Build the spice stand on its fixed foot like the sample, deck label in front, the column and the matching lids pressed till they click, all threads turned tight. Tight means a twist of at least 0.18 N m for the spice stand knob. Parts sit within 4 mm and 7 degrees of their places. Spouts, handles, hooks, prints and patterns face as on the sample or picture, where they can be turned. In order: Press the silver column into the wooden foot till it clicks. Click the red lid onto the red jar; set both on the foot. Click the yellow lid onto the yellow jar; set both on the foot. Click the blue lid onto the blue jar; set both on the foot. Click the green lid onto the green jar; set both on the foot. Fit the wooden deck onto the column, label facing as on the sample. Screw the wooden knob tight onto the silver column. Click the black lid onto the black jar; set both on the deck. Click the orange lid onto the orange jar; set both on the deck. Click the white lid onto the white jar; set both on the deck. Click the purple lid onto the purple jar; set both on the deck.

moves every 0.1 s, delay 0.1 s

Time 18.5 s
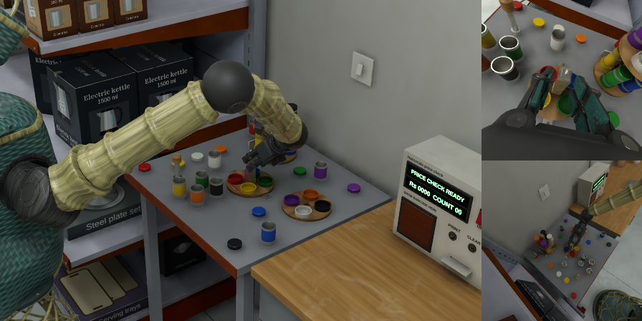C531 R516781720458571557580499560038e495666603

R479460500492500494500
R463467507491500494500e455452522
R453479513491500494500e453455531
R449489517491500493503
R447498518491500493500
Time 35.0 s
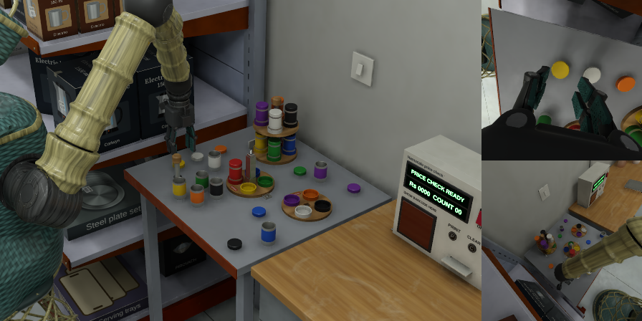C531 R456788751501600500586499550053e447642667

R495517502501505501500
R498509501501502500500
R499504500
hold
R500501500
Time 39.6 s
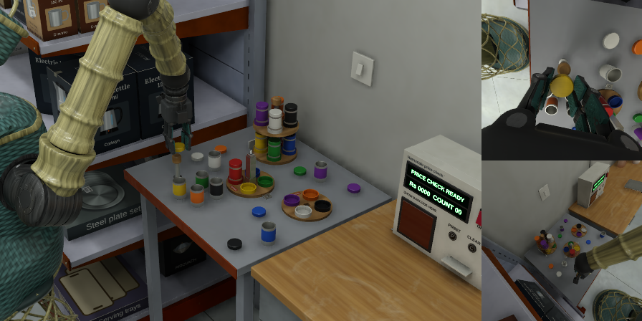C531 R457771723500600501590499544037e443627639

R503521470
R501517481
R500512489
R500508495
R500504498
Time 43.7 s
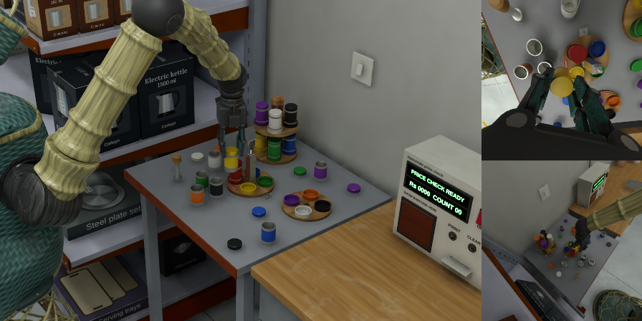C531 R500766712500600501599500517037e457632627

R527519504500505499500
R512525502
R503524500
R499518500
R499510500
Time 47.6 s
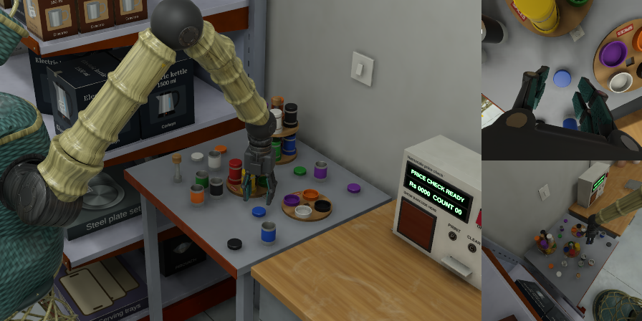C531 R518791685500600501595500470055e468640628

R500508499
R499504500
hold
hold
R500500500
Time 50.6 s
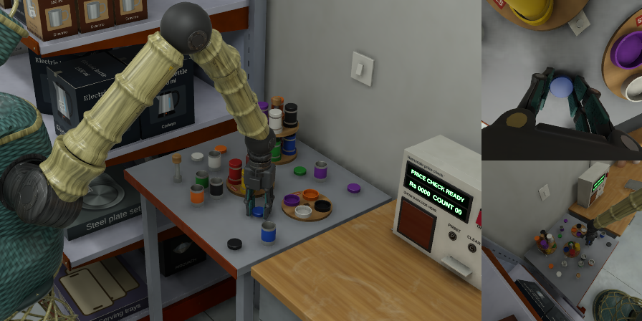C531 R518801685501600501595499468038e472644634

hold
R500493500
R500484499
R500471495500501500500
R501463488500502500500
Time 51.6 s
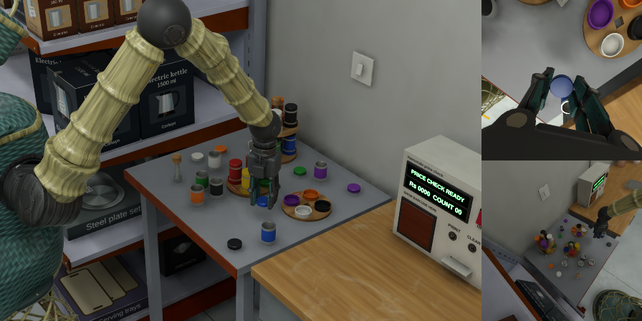C531 R521781667501600501592499462038e462634615

R506499463499502500500
R505502474499502500500
R503503484
R501503492
R500503497
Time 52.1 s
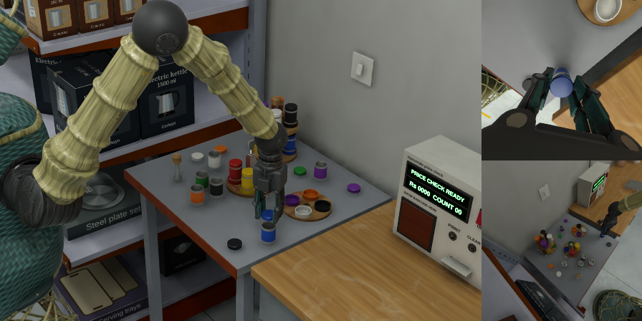C531 R524781651501600501591500459038e461633602

Re502501499
hold
hold
hold
hold
R500505500
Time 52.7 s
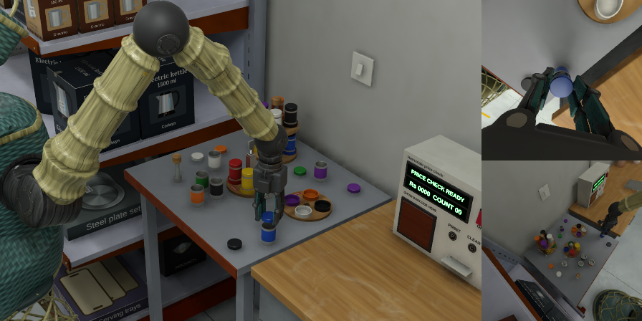C531 R524782651501600501591499459038e462633602

R500509500
R500511500
R499509500
R499508500
R499508500
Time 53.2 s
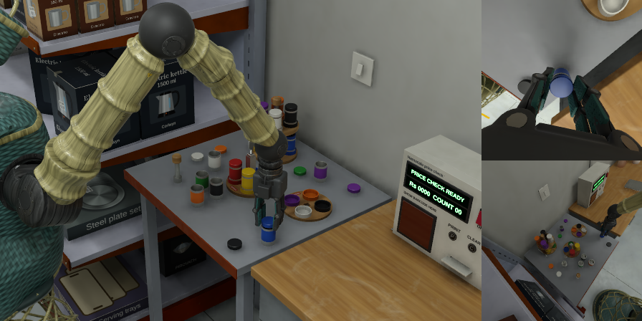C531 R524787651501600501591499459038e464635604

R500509500
R500511500
R500513500
hold
R500507500
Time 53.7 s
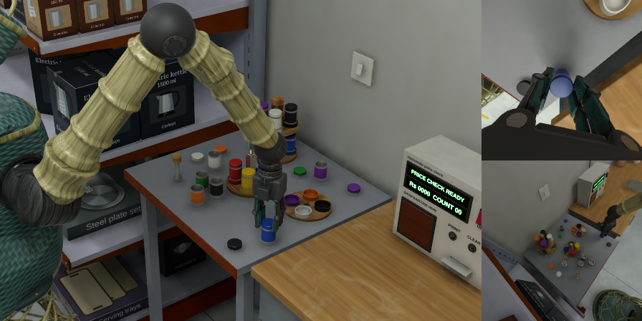C531 R524788651502600501591499459038e465636605

R500500500
R500489500
R499480500
R498483500
R499493501
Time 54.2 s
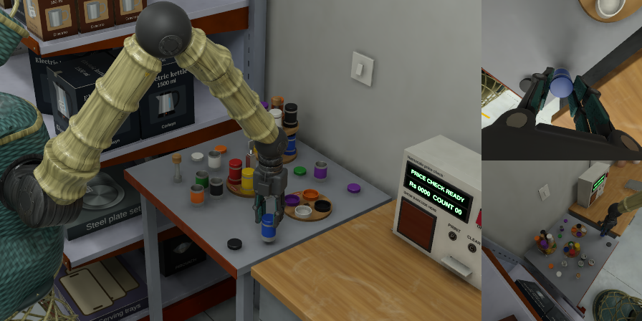C531 R523783651501600501591499459038e462634603

hold
hold
hold
R498493504
R498488512
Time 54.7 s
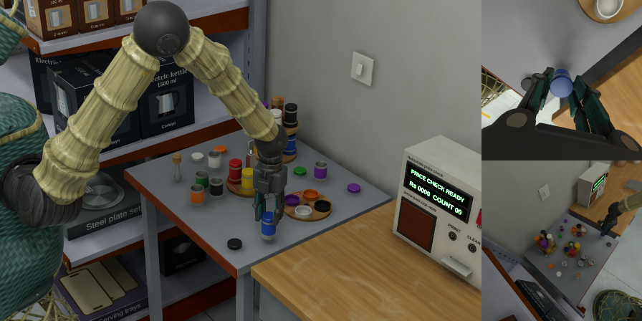C531 R523782651501600501591499459038e462633602

R497483526
R495480540
R494478549
R494476552e493497524
R494476552e494498524
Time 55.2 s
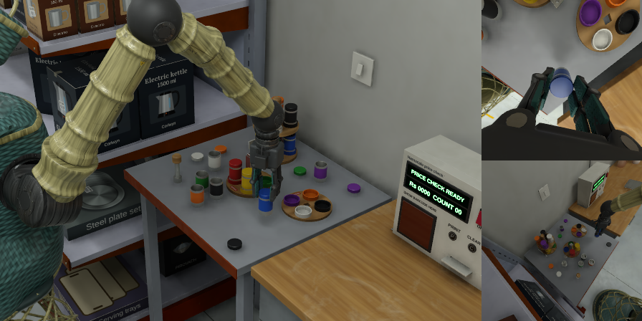C531 R521772670501600500591499459038e457630610

R494477552e494499525
R494477552e494499527
R494477552e493500527
R495477551e494501527
R495477552e494503528
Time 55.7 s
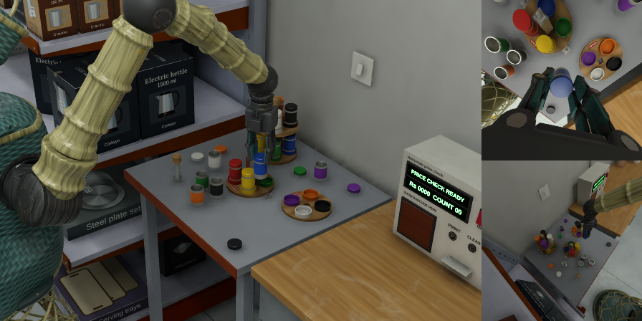C531 R518760698501600500591499459038e453629625

R495477552e494503528
R494478552500500500500e495505529
R493483552
R494491551
R495508543
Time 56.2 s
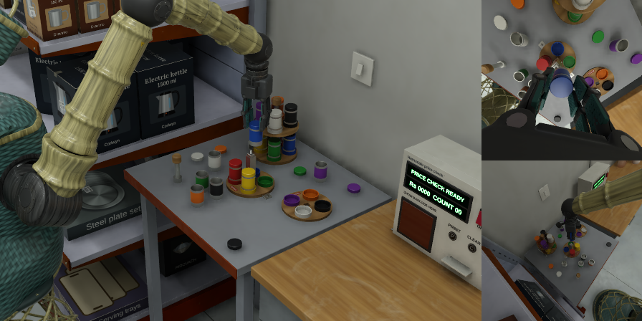C531 R515749725501600500591499459038e450632641

R497524531
R499541515
R500550504
R499549499
R499541499
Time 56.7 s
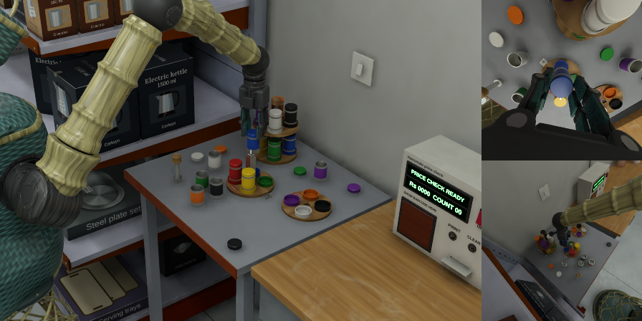C531 R514767737501600500591499459038e454640656

R500528499
R500518499
R499510499
R499505500
hold
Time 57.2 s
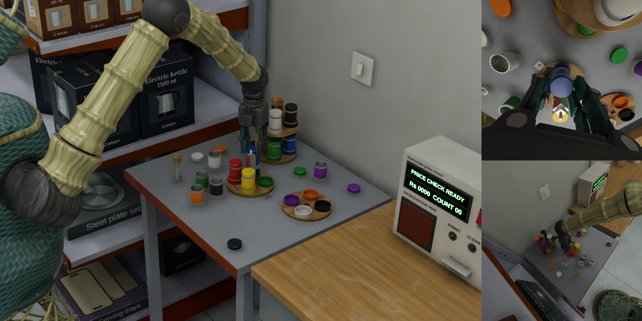C531 R514779737501600500591499459038e458645661

hold
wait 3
R500503500
R500507500
R500511500
R500513500
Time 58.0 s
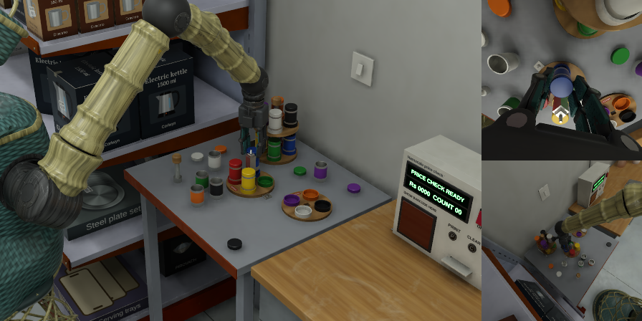C531 R514780737501600500591499459038e459646662

R500511500
R499507500500500500510
R499502500500500500509
hold
hold
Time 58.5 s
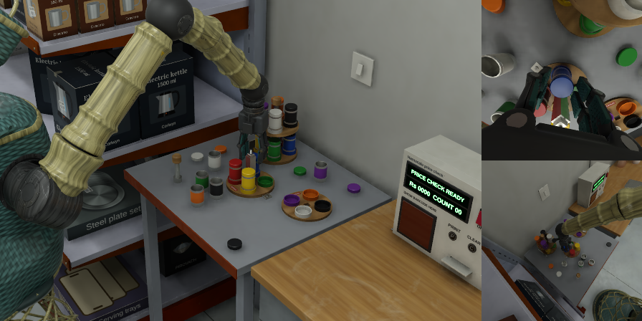C531 R514785737501600500591499459047e460648663

R500500500
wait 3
R500492500
R501483501500499500500
R507475501500493500500
R515472502500487500500
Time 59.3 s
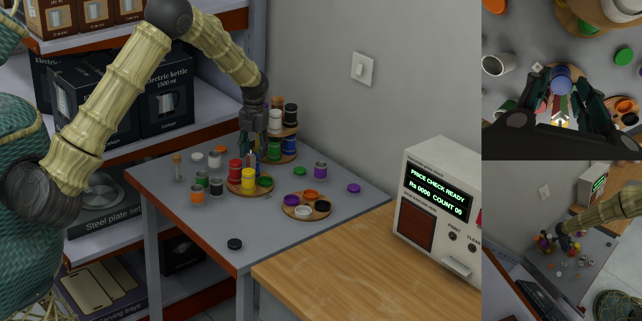C531 R514782737501600500592499460047e459647662

R526478504500483500500
R534486505500481500503
R537498506500480501500
R537508505500480501504
R535516505500481500500
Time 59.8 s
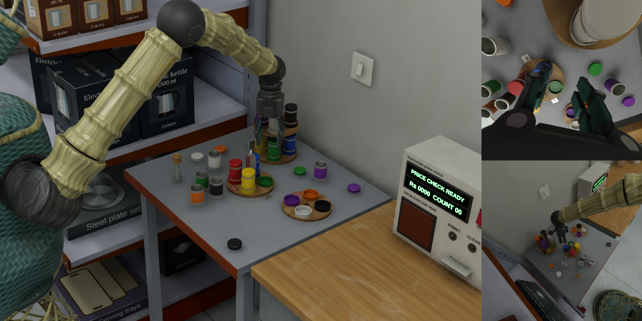C531 R528772739500600501599500490050e469651655

R532522505500481500503
R528526505501480500500
R526529504501481500500
R523529503501482499500
R519527503500484499500
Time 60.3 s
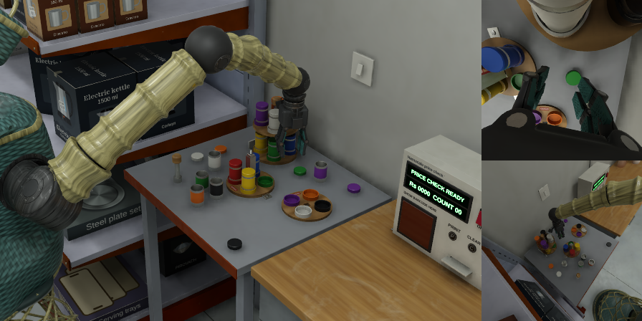C531 R545784741499600501597501526055e484668656

R513520503500488500500
R508514502500493500500
R504509500501497499500
R501504500501499499500
R499501500
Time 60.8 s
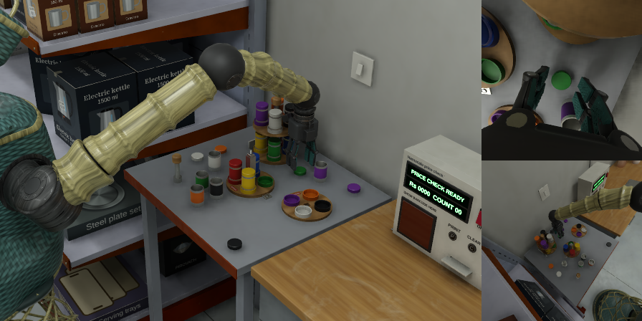C531 R552795742499600501590500544055e491678657

hold
hold
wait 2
R499505500
R499511500499500499500
R499514500
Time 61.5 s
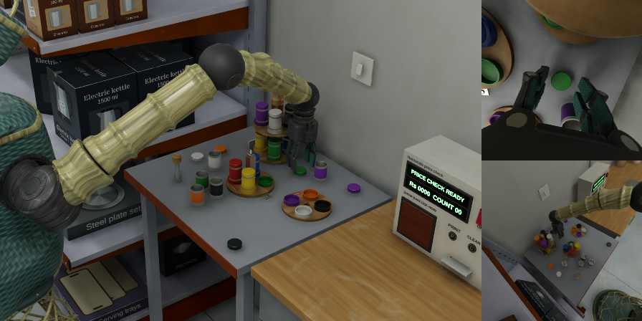C531 R552796742500600501590500544055e491678657

R499512500
R499508499
R500504500
hold
hold
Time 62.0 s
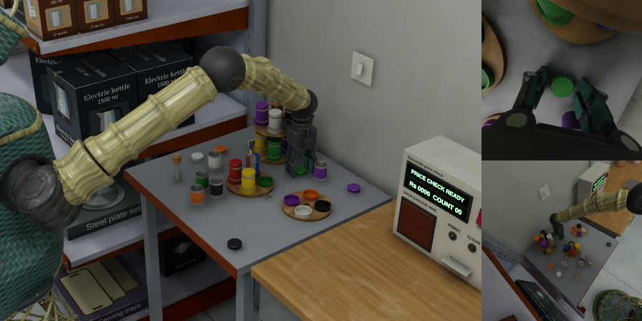C531 R552801742501600500590500544055e491681659

hold
R499499500500500500460
R499499500500500500460
R500500500500500500460
R500500500500500500490
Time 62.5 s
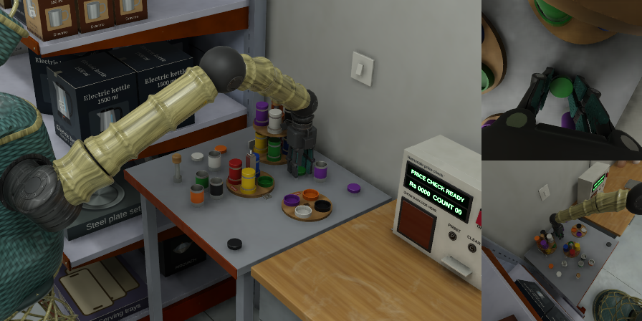C531 R552801742501600500590500544038e491681659

R500500500500500500490
R500500500500500500490
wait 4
R499493500
R497485500500499500500
R488474499500498500500
R476468499500498500500e489474488
